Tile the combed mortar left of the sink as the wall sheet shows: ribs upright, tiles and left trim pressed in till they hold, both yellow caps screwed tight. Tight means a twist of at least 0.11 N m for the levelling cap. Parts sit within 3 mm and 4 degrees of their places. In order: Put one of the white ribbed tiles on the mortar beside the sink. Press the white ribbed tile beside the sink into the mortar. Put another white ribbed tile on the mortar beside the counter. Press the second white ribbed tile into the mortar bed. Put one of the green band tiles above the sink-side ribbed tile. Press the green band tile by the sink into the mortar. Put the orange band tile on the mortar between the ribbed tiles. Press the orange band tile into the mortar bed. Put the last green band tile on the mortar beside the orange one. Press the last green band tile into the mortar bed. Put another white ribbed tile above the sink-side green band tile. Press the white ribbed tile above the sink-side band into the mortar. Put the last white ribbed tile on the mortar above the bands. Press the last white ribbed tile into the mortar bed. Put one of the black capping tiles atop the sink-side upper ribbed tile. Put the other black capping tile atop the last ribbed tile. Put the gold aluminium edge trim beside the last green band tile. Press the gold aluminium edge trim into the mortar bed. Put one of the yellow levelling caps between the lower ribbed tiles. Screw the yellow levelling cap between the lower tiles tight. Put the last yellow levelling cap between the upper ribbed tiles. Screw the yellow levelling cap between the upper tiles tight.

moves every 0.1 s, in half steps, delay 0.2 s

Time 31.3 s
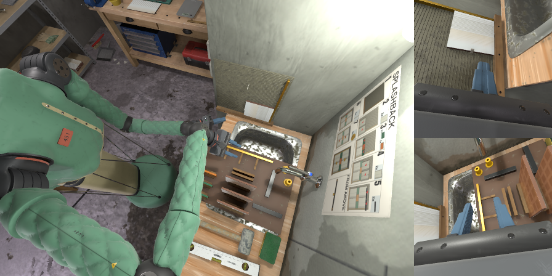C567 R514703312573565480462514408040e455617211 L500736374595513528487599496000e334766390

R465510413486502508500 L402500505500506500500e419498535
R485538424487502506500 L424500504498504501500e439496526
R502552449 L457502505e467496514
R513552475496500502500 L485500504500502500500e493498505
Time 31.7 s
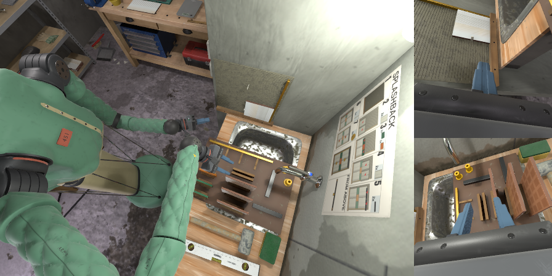C567 R506704293570567474462503407040e447613197 L478736374596514522487599497000e312767398

R511534491
hold
R496494502
hold
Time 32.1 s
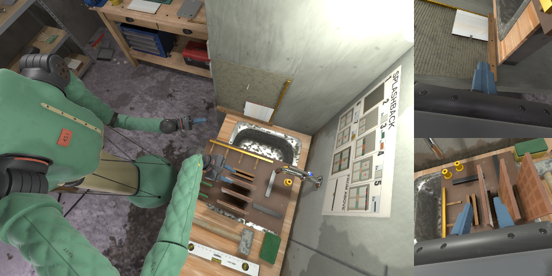C567 R509714287569567472462500407040e446618194 L475736375597514521486599497000e307766400

hold
hold
hold
R500498500
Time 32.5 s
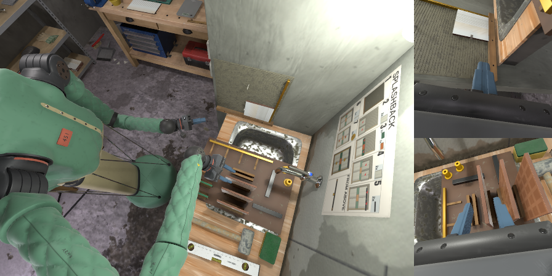C567 R508713287569567472462500407040e445618194 L475736375597514521486599497000e307766400

hold
hold
hold
R515514494
R533534486e509516511
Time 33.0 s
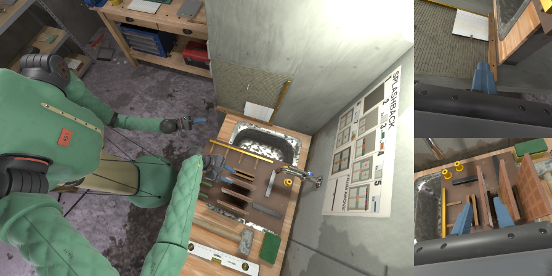C567 R508713287569567472462500407040e445618194 L475736375597514521486599497000e307766400

R539540483498502501500e512522517
R536534487e510522513 Le513502499
R527528491e508520508
R522518491
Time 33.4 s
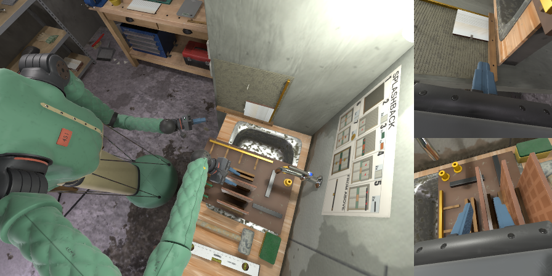C567 R515719284569567471461500408040e446620195 L475736375597514521486599497000e307766400

R508510494
R500500500
R497496503
R497498503500500500460
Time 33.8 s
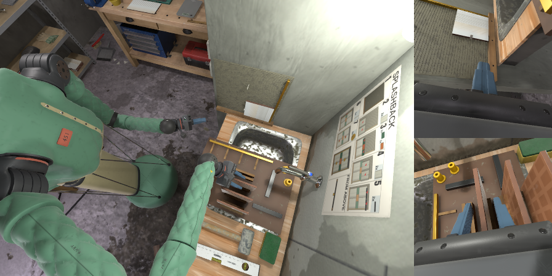C567 R520725282568567471461499408040e447623196 L475736375597514521486599497000e306766400

R499498503
hold
hold
hold
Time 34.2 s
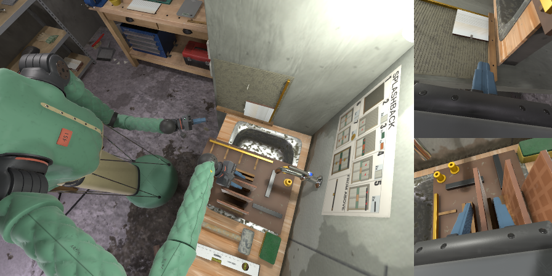C567 R520725282568567471461499408033e447623196 L475736375597514521486599497000e307766400

hold
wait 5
R494494502
hold
R496496502
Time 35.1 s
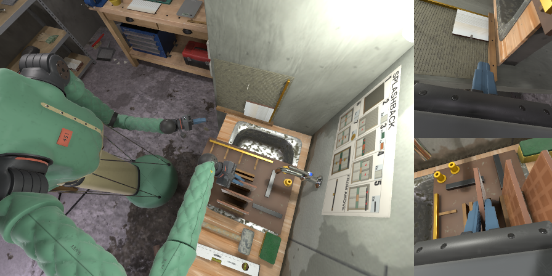C567 R520725282568567471461500408009e447623196 L475736375597514521486599497000e307766400

hold
R498488501
R498458501
R496424506499500498500
R490414528501500497500e500462504
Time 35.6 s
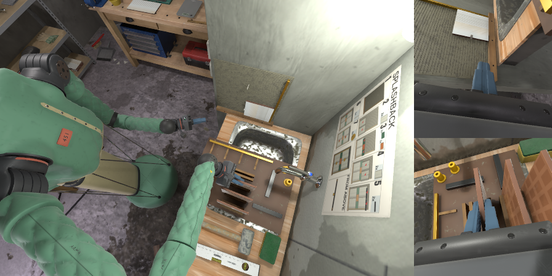C567 R520725282568567471461500408009e447623195 L475736375597514521486599497000e307766400

R481426558506500498500e513470525
R476458586508500494500e529492547
R473490605510500493500e541512570
R473504609511500495500
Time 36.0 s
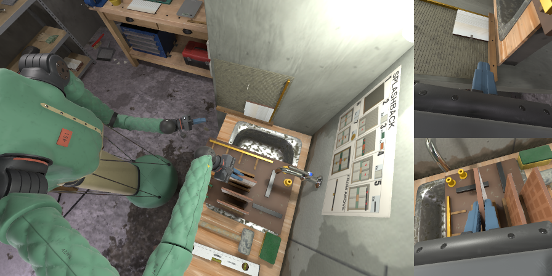C567 R518709288569567473462502408009e446615196 L475736375597514521486599497000e306765400

R472504608511500495500
R469500607511500495500
R469504607511498495500e536524580
R473502609510498493500e535526587
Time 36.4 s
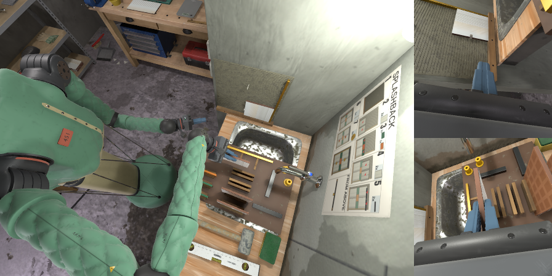C567 R512709311571566478461511408009e455618211 L475736375597514521486599497000e307766400

R475506611510500493500e533532592
R483510612513500494500e529534592
R488510614513500494500
R494512609513500494500
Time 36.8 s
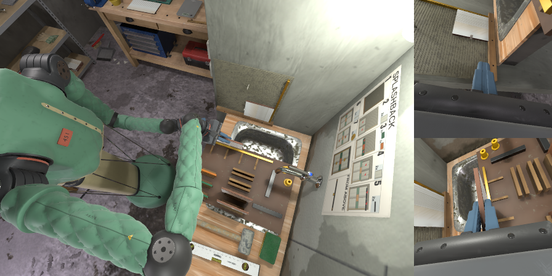C567 R507711334574565483462519409009e462624229 L475736375597514521486599497000e307766400

R499512609513498494500
R504514607513498494500e513536590
R510516605513500494500e509536587
R513512586511500495500e505534572
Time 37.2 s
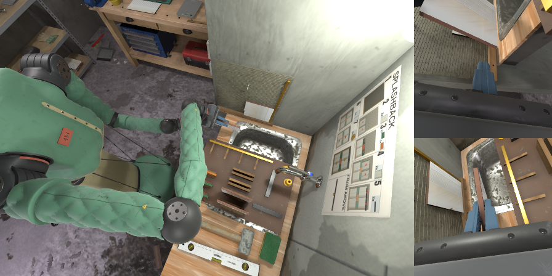C567 R506715358576564490463529412009e466631248 L475736375597514521486599497000e307766400

R511512567508498494500e501534554
R507504536507498495500e500520530
R501498508504500498500
hold
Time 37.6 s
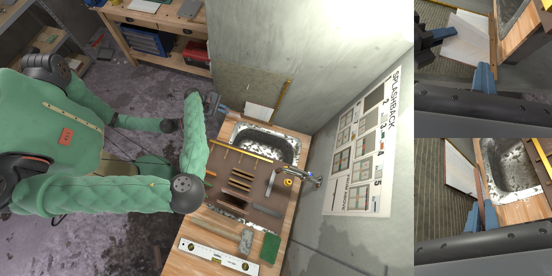C567 R508719378578562495465537414009e467638264 L475736375597514521486599497000e307766400

R498494494
hold
hold
R499496498
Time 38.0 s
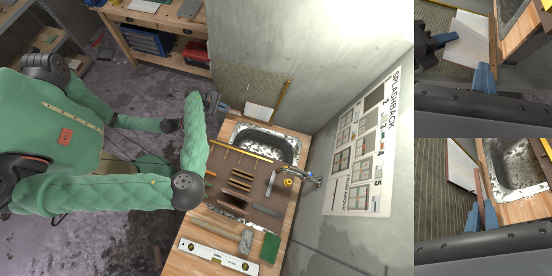C567 R509719380579562495465539415009e467638265 L475736375597514521486599497000e306766400

R500496496
hold
hold
hold
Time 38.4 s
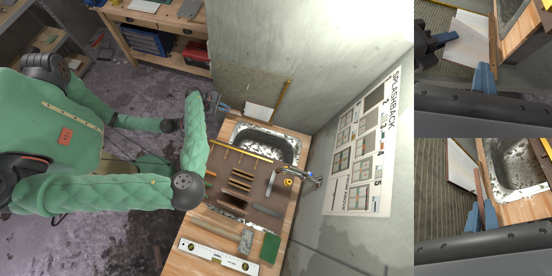C567 R509719379579562495465539415009e467638265 L475736375597514521486599497000e306766400

R500496504 L533502501500494500500
R502496510 L569506503501490497500e575508457
R505498511502500499500 L588508503501486497500e594506449
R506498508 L594508506501486497500e598502445
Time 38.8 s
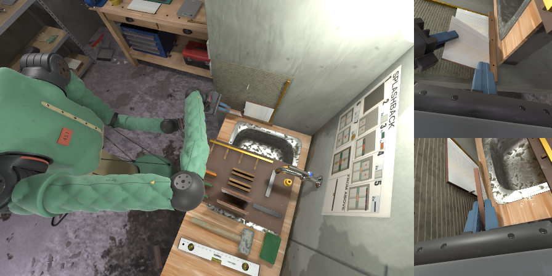C567 R509719380579562495465539415009e467638265 L478737376596514523486599496000e309766398

R504496509 L595506507501486497500e598496445
R502494510 L590504512501486497500e596492455
R499496507 L572494521501490497500e583490475
R496500502 L550488531502494499500e565492498
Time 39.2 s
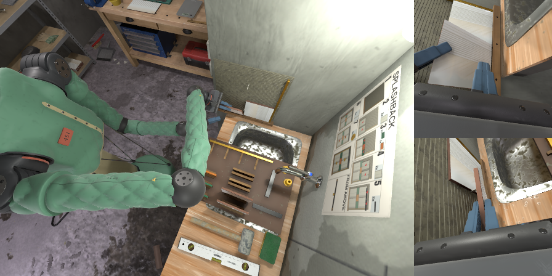C567 R511720382579562496465539415009e467639268 L498739377594512533489599496000e328767387

L529484533502496499500e548494514
L515484530
R497496499502500499500 L506488519
L500494504
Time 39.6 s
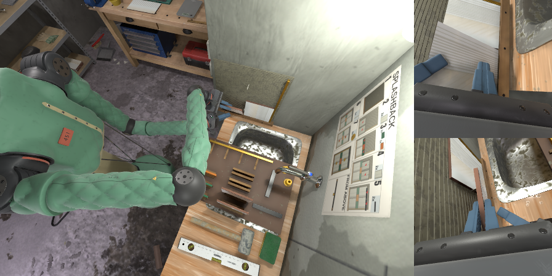C567 R511721383579562496465539415009e467639269 L511738383592510538490599496000e340765385

hold
hold
hold
hold
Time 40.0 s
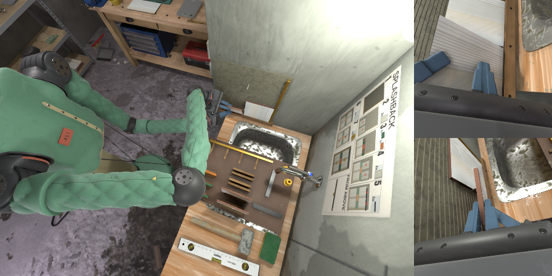C567 R511721383579562496465539415009e467640268 L512737386592510539490599497000e341765386

hold
L498496496
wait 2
L497498499
hold
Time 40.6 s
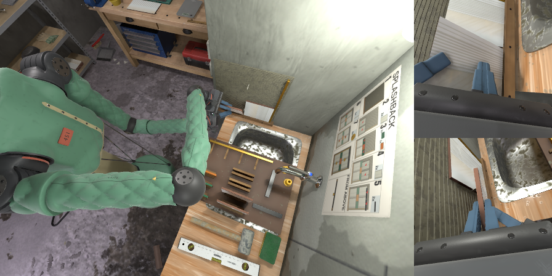C567 R511721383579562496465539415009e467640268 L512737385592510539490599496000e342765386

R498498501500500500515
L497496499
hold
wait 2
R497496499
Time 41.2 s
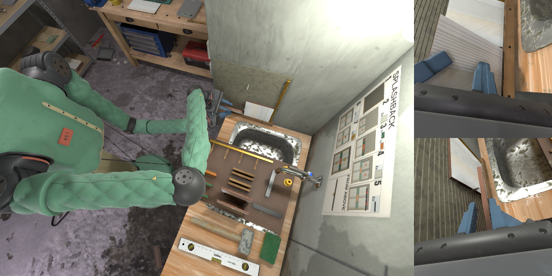C567 R511721383579562496465539415024e467640269 L512737385592510538490599496000e341765386

R492480492
R481452486
R471438469
R465442448
R466458441e498472444 L501494502
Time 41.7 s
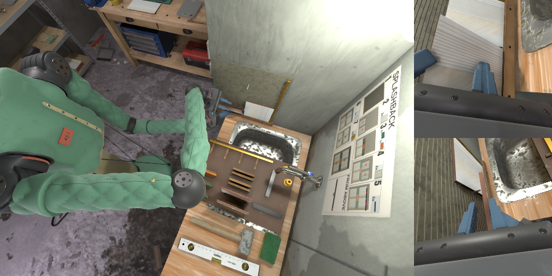C567 R509714381579562496465540415024e467637267 L512737385592510538490599496000e341765386

R472476445e498482451 L505490511
R483488460e496494465 L508490518
L507492521
L507494521
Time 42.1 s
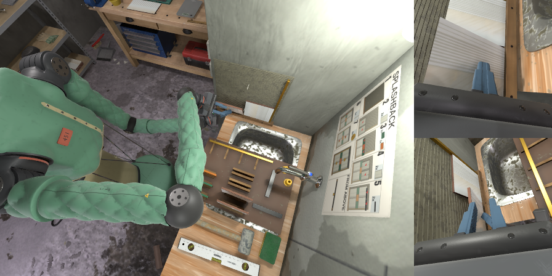C567 R503707369579562496465540415024e467630255 L513736387592510539490599496000e342765387

L508494523
L507494521
L503494518
R495496498 L502496514
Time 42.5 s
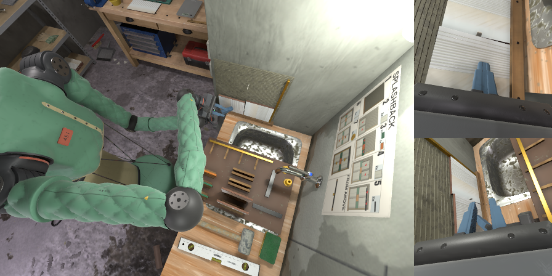C567 R503707368579562496465539415024e467630253 L515735391592510538490599496000e344764390

Le518498512
hold
hold
hold
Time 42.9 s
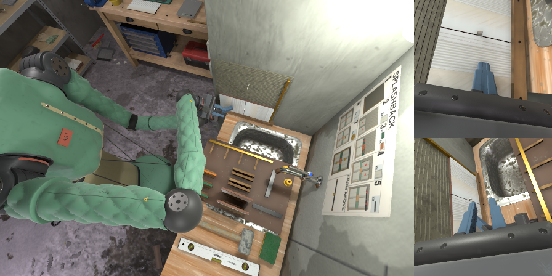C567 R502707367579562496465540415024e467630252 L515735392592510538490599496000e344764392

hold
hold
R498498505
R497498508
R496498506
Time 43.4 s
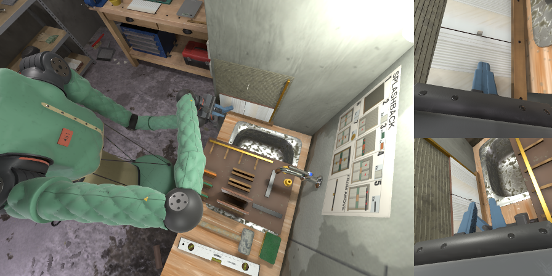C567 R502707368579562496465540415024e467630253 L515735392592510538490599496000e344764392

hold
hold
R487498469497486497540 L486496497
R473498437492472497540 L471496484
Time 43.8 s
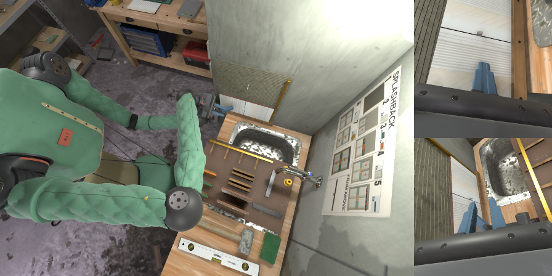C567 R502707368579562496465539415024e467630253 L515735392592510537490599496000e344764392

R466494416491466495540e480470391 L465496469
R464494411491464495540e473472390 L472490466499500498500
R466498410491464495540e466476384 L497466458503506492500e516498491
R467500412493464494538e459480383 L523440447504512485500e539492499
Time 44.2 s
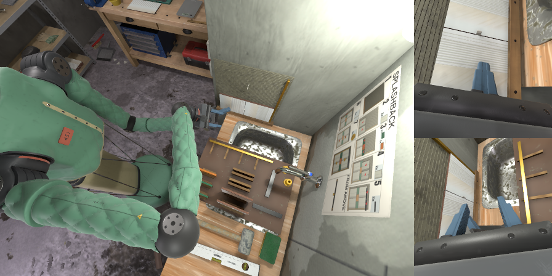C567 R497707355580559509484535408064e464625238 L510735389592510538490599496000e340765389

R466502416495464493500 L537422439506516478500e554488499
R466504421495464493500 L538420436506518478500e556488498
R467504423499464492500 L531426445505516481500e551488498
R465504424502464490500 L521440458504512485500
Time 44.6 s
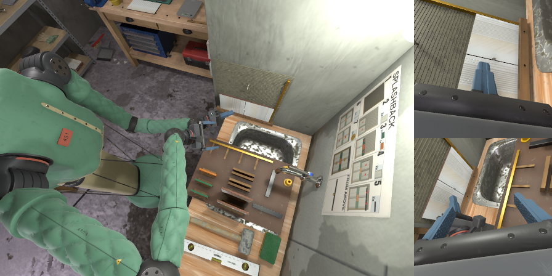C567 R490708336578556528512531406110e455620212 L515722376596497529503600500000e345764388

R463508424506464489500 L509466476502508490500
R466508430509466490500
R467512434511466489500
R469512437514466487500
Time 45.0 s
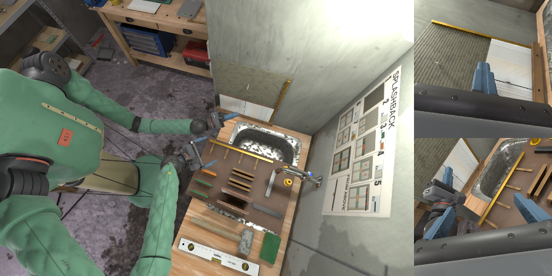C567 R483709318571549550539531413110e439622184 L520712368597488522512599502000e352763387

R468516435514466487500
R471514436512468488500
R475512447505474491500
R481510460502482495500
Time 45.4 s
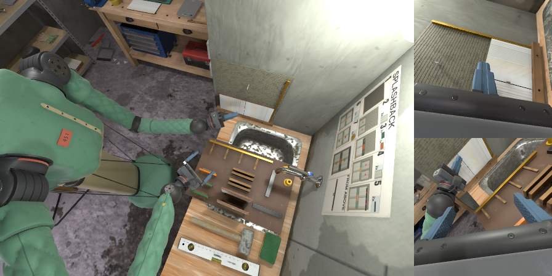C567 R476713304560538571562534429110e415633160 L520712368597488522512599502000e352763387

R486506471500486496500
R486506471500486496500e453526477
R485504470500486496500e449532476 L498496501
R485506470496488495500e447538477
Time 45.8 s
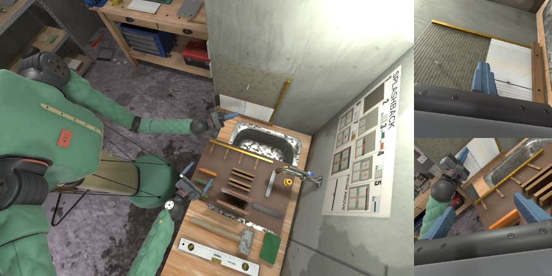C567 R472715295551534579573532439110e399641149 L520712368597488522512599502000e352763388

R482506468492488497500
R484504472492488497500
R484506472492490497500
R484506472492490497500
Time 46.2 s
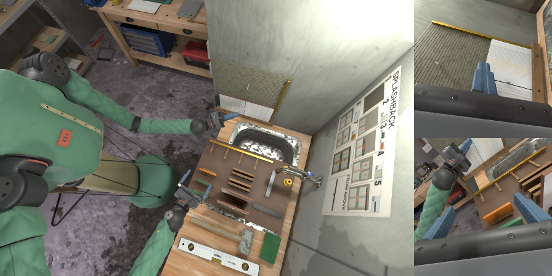C567 R469717287544536583579528446110e387645144 L520712368597488522512599502000e352763387

R482506464485486496500
R476514449473484494500
R476518443467484494500
R476524445465484495500
